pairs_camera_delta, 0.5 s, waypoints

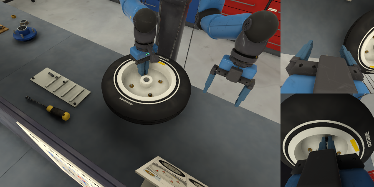R 11 -93 758, -2 64 77, 84 -41 36, 9. L 267 5 595, -16 78 61, -85 -42 32, 94. Base. Camera 638, 3 -63 -77

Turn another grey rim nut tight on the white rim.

R: position x=+0 y=+0 z=-1 rotation rx=+0.0 ry=-0.1 rz=-0.1 grip=+15 | L: position x=+1 y=+0 z=+0 | base forward=+0 left=+0 turn_left=+0.0
